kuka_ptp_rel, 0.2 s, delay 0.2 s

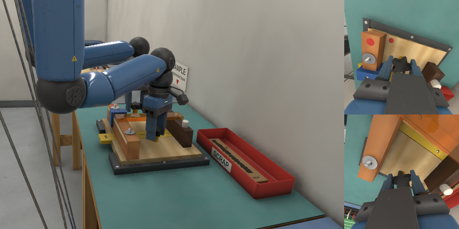R joints -18 -8 112 0 -104 -100, 368 -121 961, 0 0 -100, 88 48 0, 47. L joints -17 0 104 0 -104 100, 418 113 963, 0 0 -100, 99 -11 0, 47. Torso joints 845. Base. Camera -86 -838 1326, 55 77 -33, 83 -55 10

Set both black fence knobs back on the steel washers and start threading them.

R: PTP_REL {A1 -1.63, A2 -1.38, A3 3.66, A4 0.02, A5 -2.07, A6 -13.17}
R: GRIP(33.9)
L: PTP_REL {A1 -0.26, A2 -2.36, A3 4.55, A4 0.22, A5 -2.40, A6 16.86}
L: GRIP(33.8)
